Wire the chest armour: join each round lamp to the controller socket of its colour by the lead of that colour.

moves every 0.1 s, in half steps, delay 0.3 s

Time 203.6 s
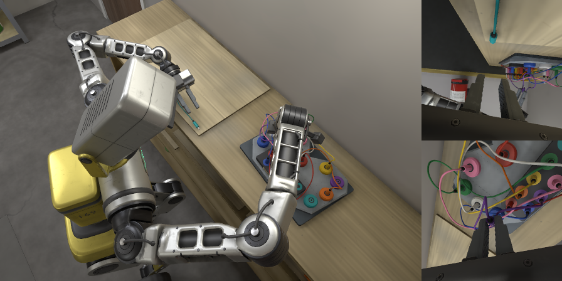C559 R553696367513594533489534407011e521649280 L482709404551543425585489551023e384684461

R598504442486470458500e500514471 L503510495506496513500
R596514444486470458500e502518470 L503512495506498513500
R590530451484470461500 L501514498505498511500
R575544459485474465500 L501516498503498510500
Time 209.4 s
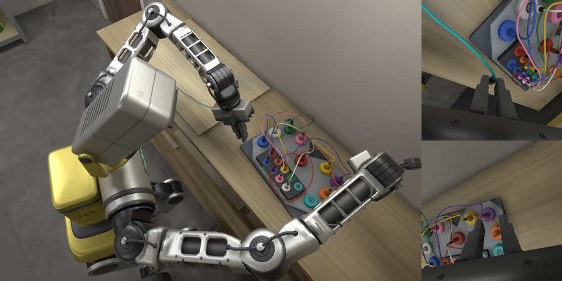C559 R598688331527591532544518412024e523655277 L525700370533590473580458456010e462647441

L568486447535538485500
L568490447535538483500
L568492447535540483500
L568496447532540482500
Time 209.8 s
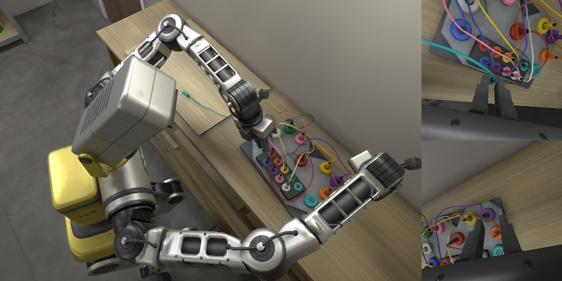C559 R598688331527591532544518412024e523655277 L540697358537592488559467426010e474644421

L568500447532540482500
L562512450532538482500
L552528457530536483500
L539544470523530485500
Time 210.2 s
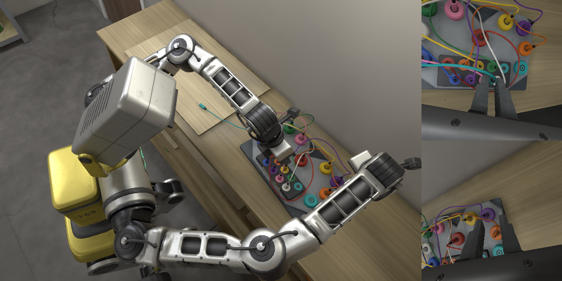C559 R598688331527591532544518412024e523655277 L554696347546589499531483406010e481646402

L522554483516520489500
L510552493508512493500
L503540497e505510494
L500524500
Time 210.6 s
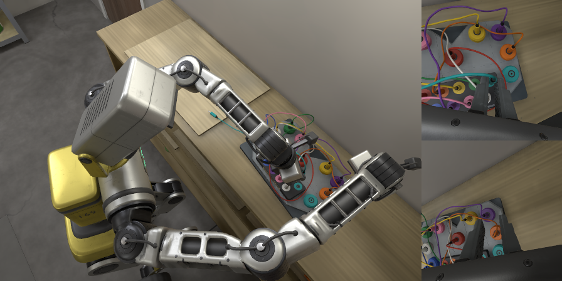C559 R598688331527591532544518412024e523655277 L563704340555583503509498400010e485652392

L498510499
hold
hold
hold
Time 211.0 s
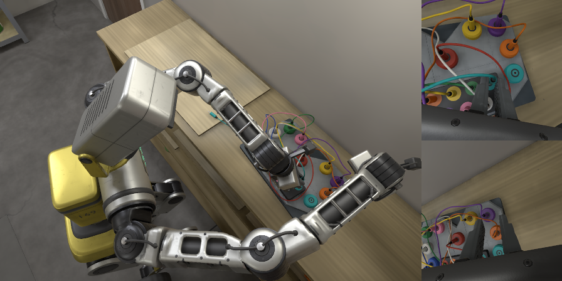C559 R598688331527591532544518412024e523655277 L563710339556582503506500400010e485654391

L500506500
L502510499
L502512499
L499512498
L500510500
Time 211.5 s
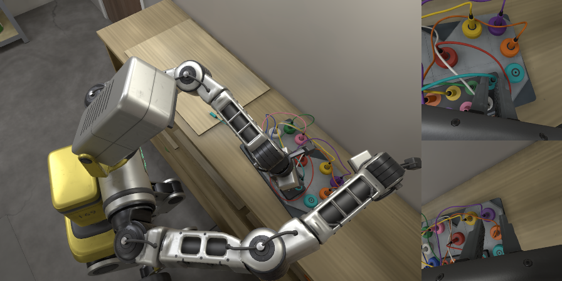C559 R598688331527591532544518412024e523655277 L563711339556583503506500400010e485654391

L500508500
L500508500
L500508500
L500514500
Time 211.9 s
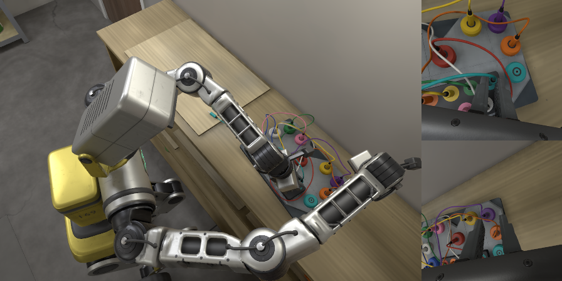C559 R598688331527591532544518412024e523655277 L563713339556583503506499400010e486655391

L500522500501500502500
L500532500
L500528500
L500534500
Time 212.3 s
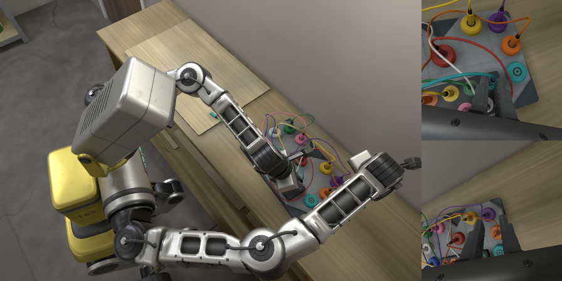C559 R598688331527591532544518412024e523655277 L563715339557582503506500400010e486656391

L500540500
L500534500501500504500
L500532500
hold
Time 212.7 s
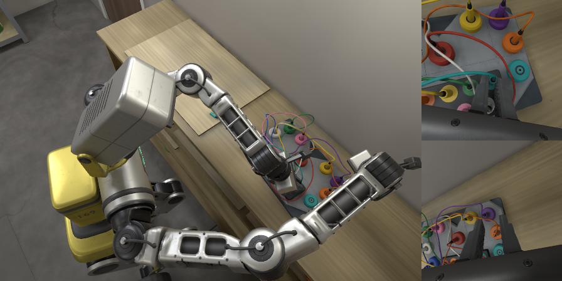C559 R598688331527591532544517412024e523655277 L563716339558582503506499400011e486657391

hold
L500516500
L500502500
L500498500
hold
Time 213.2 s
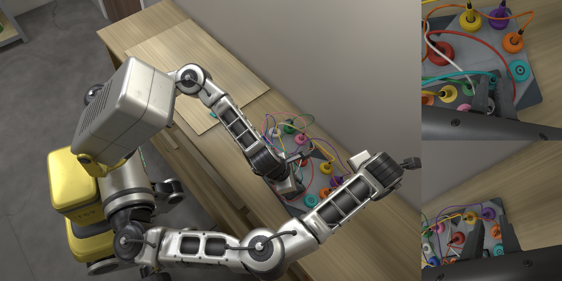C559 R598688331527591532544518412024e523655277 L563716339558582503506500400010e486657391

hold
hold
R500502500500500500538 L500498500500500500510
L500498500500500500508
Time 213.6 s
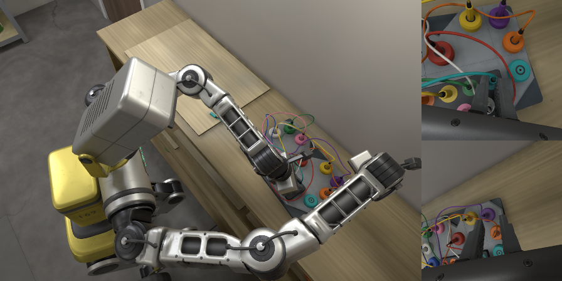C559 R598688331527591532544518412024e523655277 L563716339556583503506500400010e486657391

hold
R500500500
R497500503 L499498502
R486504510 L490486501
R471506523501502504500 L477472500
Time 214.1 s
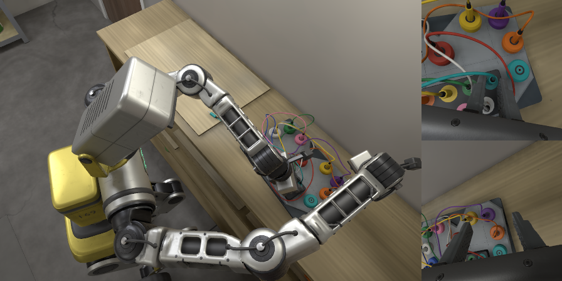C559 R598688331527591532544518412062e523655277 L563716339556583503506500400018e486657391

R456510540498510513500 L461456503
R441512555496516522500e500484527 L446444508498502501500
R423514571495524533500 L423440516497504503500
R411514579495530541500 L404444526495504506505
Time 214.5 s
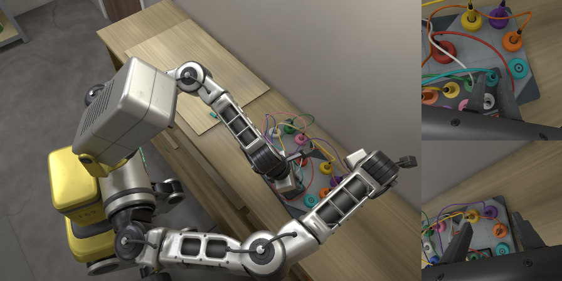C559 R594689335526591532542519411062e523655277 L560712339556583503506500400018e484652394

R405514582494534543500 L393454534493504506500
R405514582494534543500e500496563 L390460539493504506500
R403514581497534545500e498500557 L389462539493506506500
R403514581498534544500e498506549 L390464539493506506500
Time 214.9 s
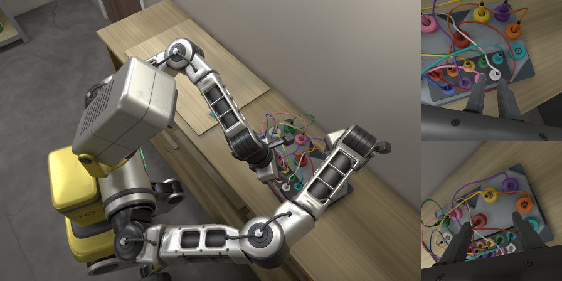C559 R577692350507597525519523405062e523653287 L542700343555584500503497400024e476639408

R404516578500536544500 L396466535493504506500
R404518576502536541500 L405468532495504506500e442478557
R403522575504536543500 L418476526495504506500e449484546
R403524573504536543500 L433484522
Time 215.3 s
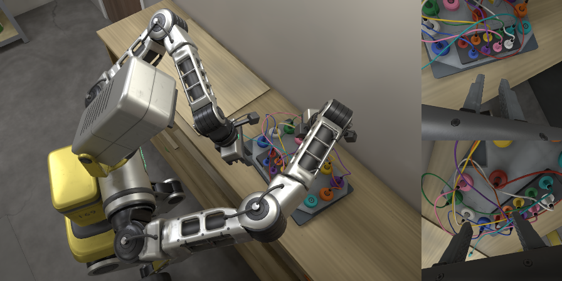C559 R556695368482595524487522403062e523654298 L519691352552585493500492400023e464633424

R402532571507534544500 L455490516
R403538568509534543500 L469494509
R411544560507532539500 L485498505
R422548552506528536500e514566490
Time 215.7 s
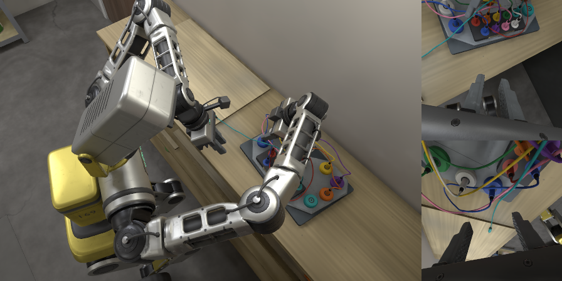C559 R535700384461586534456515411062e524659300 L502687357550586490498489401023e455630432

R439548541507522529500e512572492
R457544531506516521500
R471534521503510512500
R481524514
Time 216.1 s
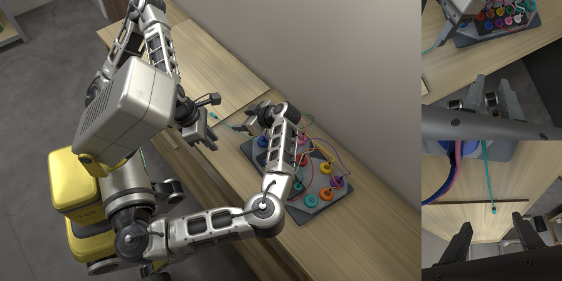C559 R516710396448571548435503424062e527672300 L500686358549586490498489401023e454630433

R492512507
hold
hold
R489506512500500500462
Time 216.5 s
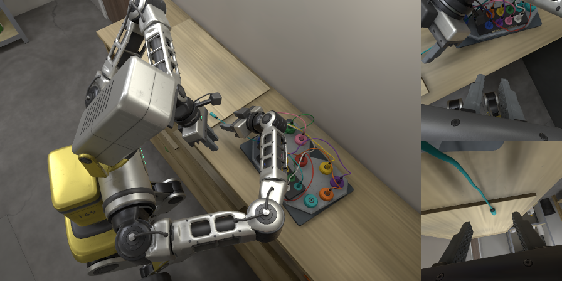C559 R511716400446566552431500428062e527676300 L500686358549586490498489401023e454630433

R474510526500498500500
R463514536 L500500500
R459514539
R458518542500498500500
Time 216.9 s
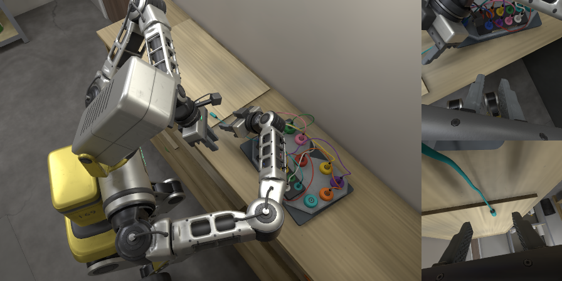C559 R509717402446566552431500428039e527677303 L500686358549587490498490401023e454630433

R459520539
R472524525500498500500e491504528
R488524510
R499516502
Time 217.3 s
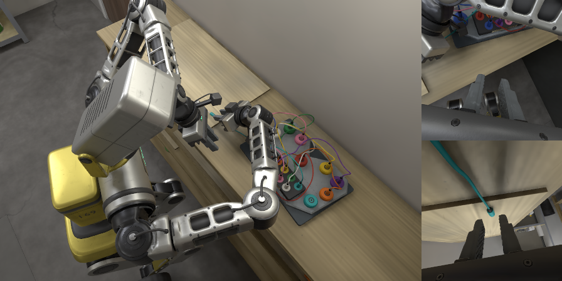C559 R500721410445566551432500427024e525679311 L500686358549587490498489401023e454630433

R500510500
hold
hold
R500500500500500500476
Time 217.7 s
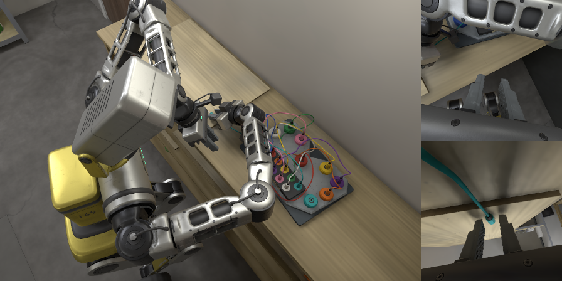C559 R497725413444566551432500426024e524680313 L500686358549587490498489401023e454630433

hold
hold
hold
hold
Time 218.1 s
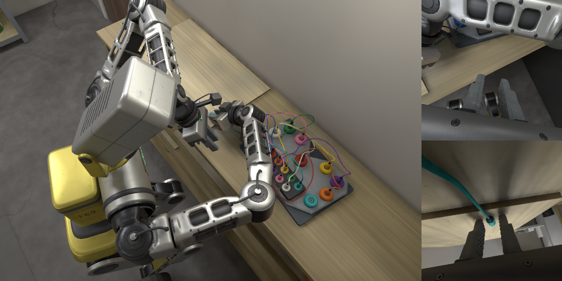C559 R498725413444566551432500426010e524680313 L500686358549586490498489401023e454630433

hold
R503484497499500498500
R510466491499498496500
R524452476497496488500
R538448460492492479500
R558446441487488470500
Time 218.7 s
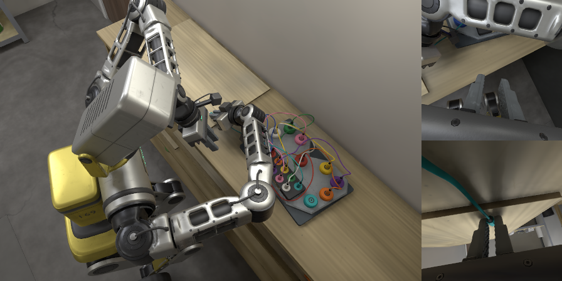C559 R498723412445566551433500426010e525677312 L500686358549586490498489401023e454630433

R570448427483484463500e495426468
R580452418481484458500e491426463
R581458414481484456500e488434460
R580462410481484456500e487442456
